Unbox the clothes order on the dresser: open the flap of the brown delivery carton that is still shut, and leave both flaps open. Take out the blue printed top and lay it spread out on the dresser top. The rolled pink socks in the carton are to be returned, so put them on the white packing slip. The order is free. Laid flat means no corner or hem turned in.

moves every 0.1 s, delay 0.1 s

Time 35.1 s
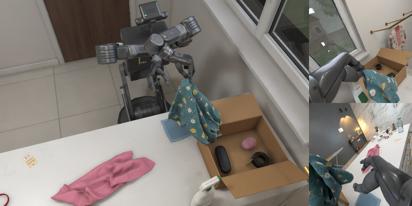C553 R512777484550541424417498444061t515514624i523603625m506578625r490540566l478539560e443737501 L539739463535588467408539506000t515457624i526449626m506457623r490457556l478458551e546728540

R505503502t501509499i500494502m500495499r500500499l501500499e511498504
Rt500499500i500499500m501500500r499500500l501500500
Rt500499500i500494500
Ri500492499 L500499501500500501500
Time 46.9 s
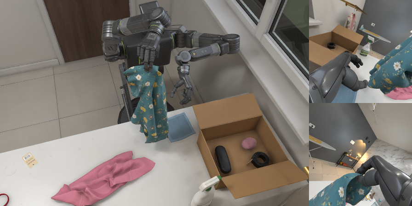C553 R494702444480579442475439425000t514537625i524550626m507551627r490543556l478542551e450720522 L530785470444555438425500567050t515486624i524421625m506421625r490460566l479461559e608763550

hold
R498499501 L498499500
R497499501
hold
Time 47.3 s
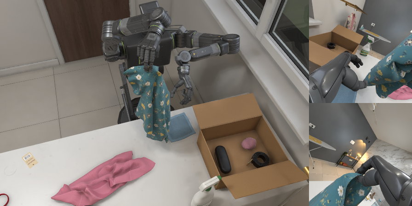C553 R494702444480579442475439425000t514537625i524550626m507551627r490543556l478542551e450720522 L530785469444555438425500567050t515486624i524421625m506421625r490460566l479461559e608763550

hold
hold
hold
hold
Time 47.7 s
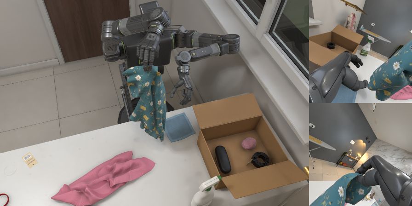C553 R494702444480579442475439425000t514537625i524550626m507551627r490543556l478542551e449720522 L530785469444555438425500567050t515486624i524421625m506421625r490460566l479461559e608763550

hold
hold
hold
hold
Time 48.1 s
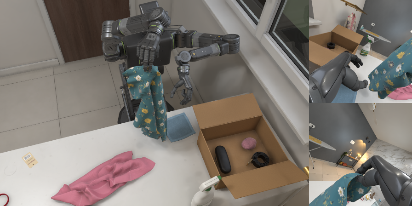C553 R494702444480579442475439425000t514537625i524550626m507551627r490543556l478542551e449720522 L530785469444555438425500567050t515486624i524421625m506421625r490460566l479461559e608763550

hold
hold
hold
hold
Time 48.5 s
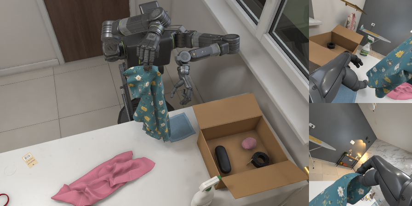C553 R494702444480579442475439425000t514537625i524550626m507551627r490543556l478542551e449720522 L530785469444555438425500567050t515486624i524421625m506421625r490460566l479461559e608763550

hold
hold
hold
hold
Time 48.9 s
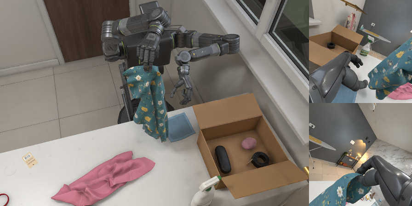C553 R494702444480579442475439425000t514537625i524550626m507551627r490543556l478542551e449720522 L530785469444555438425500567050t515486624i524421625m506421625r490460566l479461559e608763550

hold
hold
hold
hold
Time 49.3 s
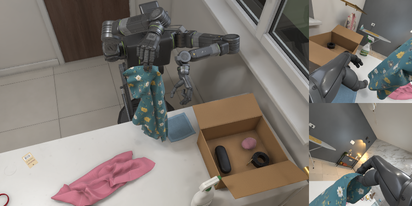C553 R494702444480579442475439425000t514537625i524550626m507551627r490543556l478542551e449720522 L530785469444555438425500567050t515486624i524421625m506421625r490460566l479461559e608763550

hold
hold
hold
hold
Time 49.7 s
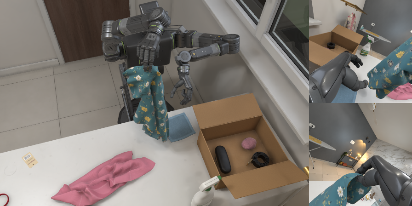C553 R494702444480579442475439425000t514537625i524550626m507551627r490543556l478542551e449720522 L530785469444555438425500567050t515486624i524421625m506421625r490460566l479461559e608763550

hold
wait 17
L492502501501496499500
L484504501503492498500t500499500
L474507501505488497500i500501500m500501500
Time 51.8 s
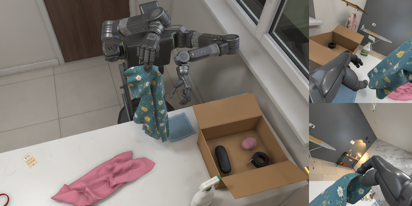C553 R494702444480579442475439425000t514537625i524550626m507551627r490543556l478542551e449720522 L530785469445555437424500565050t515486624i524421625m506421625r490460566l479461559e607763549

L469509501506485497500t500498500i500502500m500502500e453480464
L466511501506483497500t500493500i499503500m500503500r500500499e446481463
L466511501506482496500t500498500i500502500e441484465
L467510501506483496500t500495500i500503500m500503500e441490469
